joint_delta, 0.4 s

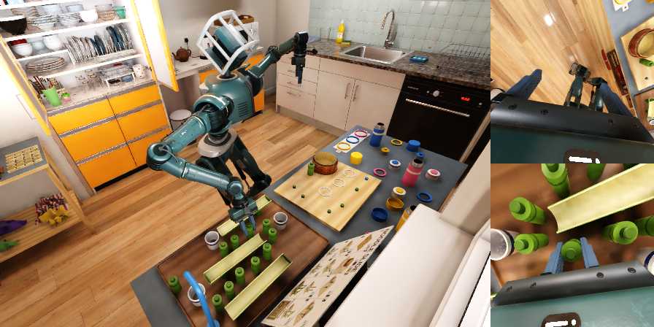R joints 93 102 -125 119 -130 51 -113, 321 -494 51, 32 -19 -93, -53 -85 -1, 31. L joints 147 80 -111 119 -63 115 -116, 302 359 388, 1 0 -100, 34 -94 1, 110. Torso joints 365. Base. Camera 596 -1062 896, -34 71 -62, 92 39 -6

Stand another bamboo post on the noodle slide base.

R513540602561571603448493 B500500500
